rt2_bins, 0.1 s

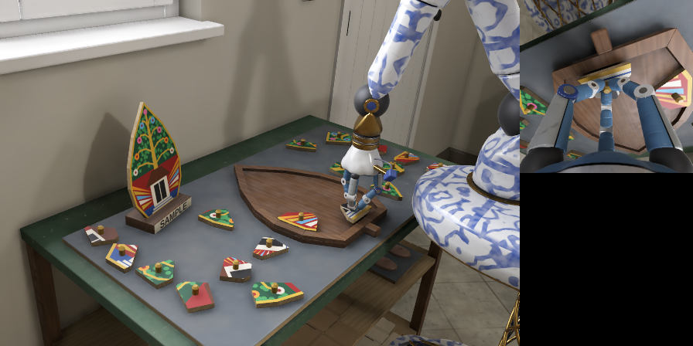R 329 147 63, -1 -1 -100, 75 66 -1, 7, tips 0 -11 146, 11 6 146, -10 5 146. Base. Camera -149 1094 653, 56 -69 -45, -75 -65 6

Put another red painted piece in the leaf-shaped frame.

0 128 128 125 128 127 128 255 128 128 128 128 128 128 128 128 128 128 128 128
